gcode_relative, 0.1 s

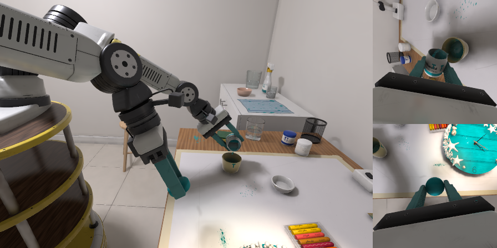R 730 -232 889, 42 -6 -91, 18 -97 14, 51. L 911 42 839, 69 12 -71, -72 -4 -70, 47. Camera 762 -544 1178, -4 91 -42, 100 5 2

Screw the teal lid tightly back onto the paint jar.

T1 G91 G1 X0.0 Y0.0 Z0.0 A0.0 B0.0 C0.0 S40.8
T2 G91 G1 X0.1 Y0.5 Z0.1 A-3.4 B0.4 C0.1 S37.3
